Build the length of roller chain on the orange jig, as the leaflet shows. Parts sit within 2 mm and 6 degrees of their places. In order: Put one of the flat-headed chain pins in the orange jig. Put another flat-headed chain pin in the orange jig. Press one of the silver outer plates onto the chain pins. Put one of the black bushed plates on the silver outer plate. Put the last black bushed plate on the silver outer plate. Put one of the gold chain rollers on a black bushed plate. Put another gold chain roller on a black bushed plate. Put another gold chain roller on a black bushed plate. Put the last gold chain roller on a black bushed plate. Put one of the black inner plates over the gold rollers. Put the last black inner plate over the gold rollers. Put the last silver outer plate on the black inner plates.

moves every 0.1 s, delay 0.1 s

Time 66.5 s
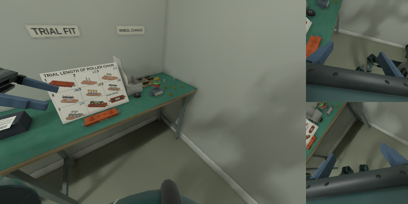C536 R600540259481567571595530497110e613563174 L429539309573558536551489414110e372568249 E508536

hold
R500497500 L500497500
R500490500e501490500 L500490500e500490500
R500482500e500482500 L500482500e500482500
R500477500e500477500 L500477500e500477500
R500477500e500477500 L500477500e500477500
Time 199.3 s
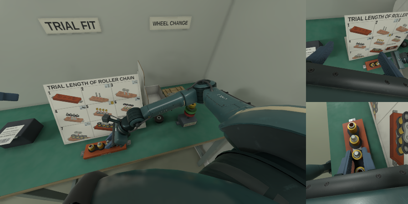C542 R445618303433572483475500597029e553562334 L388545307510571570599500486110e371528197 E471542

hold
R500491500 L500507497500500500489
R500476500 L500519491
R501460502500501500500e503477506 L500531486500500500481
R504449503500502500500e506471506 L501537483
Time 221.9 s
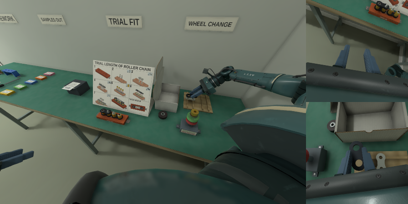C542 R556599376430571505506499600025e612541303 L388592285510571570599500485036e377540173 E471542

R464464481500502500500
R463464481
R463463482500502501500
R463464482
R462466481499502501500
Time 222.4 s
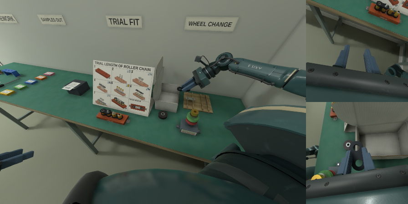C542 R537580366430571507510499600025e616538297 L388592286510571570599500485036e377540173 E471542

R459470482499502500500
R455475483500502500500
R452482484500502500500
R449489485500503501500
R447495486500503501500e479500528 Le501500500
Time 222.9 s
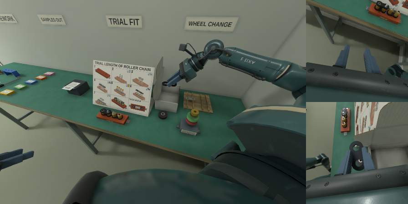C542 R514566356431571510513499599025e612539303 L388592286510571570599500485036e377540173 E471542

R447498487e475498530
R447499488500502500500
R447502488499503500500
R448507489500503500500
R449513491500503501500
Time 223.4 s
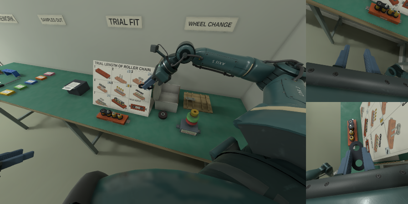C542 R486566349431571513518500598025e598539320 L388592285510571570599500485036e377540173 E471542

R453523495500503501500e462504524
R457531499500503500500
R461537502500503500500
R465541503
R467543504500502500500
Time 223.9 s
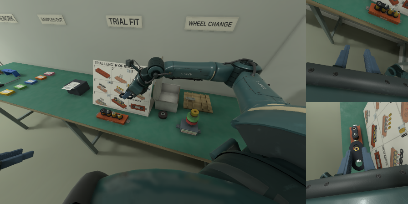C542 R462581347432571516522500598025e577542332 L388592286510571570599500485036e377540173 E471542

R467543505500503500500
R467543505500503500500
R470542504500502500500e467520503
R478536503501502500500e474515501
R487529503e484514499
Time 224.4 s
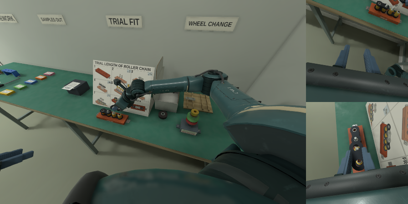C542 R444603348432571518525500597025e559553336 L388592285510571570599500485036e377540173 E471542

R496517502500501499500
hold
hold
hold
R501505500
R501509499
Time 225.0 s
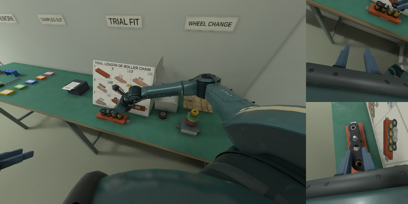C542 R442608349433571519527499596025e554557336 L388592285510571570599500485036e377540173 E471542

R501511499
R501509500
R501507500
R500505500
R500503500
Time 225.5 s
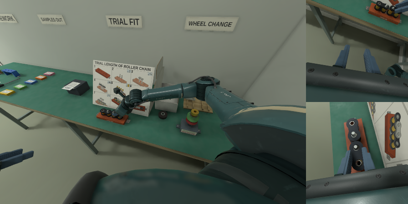C542 R442613348433571519527499596025e554559335 L388592285510571570599500485036e377540173 E471542

hold
R500500500
hold
R500500500500500500510
R500500500500500500509
hold
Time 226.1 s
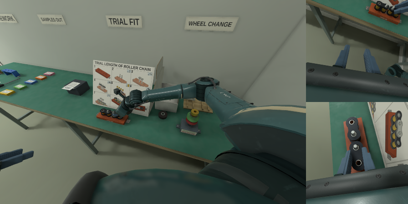C542 R442614348433571519527499596029e554560335 L388592285510571570599500485036e377540173 E471542

hold
R500498500
R501485500
R504470500
R515460501
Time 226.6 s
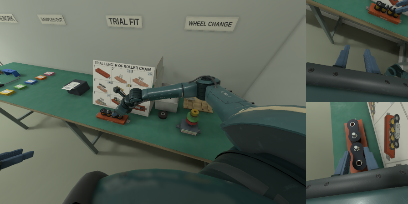C542 R443610348433571519527499596034e554559335 L388592285510571570599500485036e377540173 E471542

R527457501500500501500
R534456501e536475497
R536458501e538475494
R536458501e537478491
R537458501500500500503e537481488
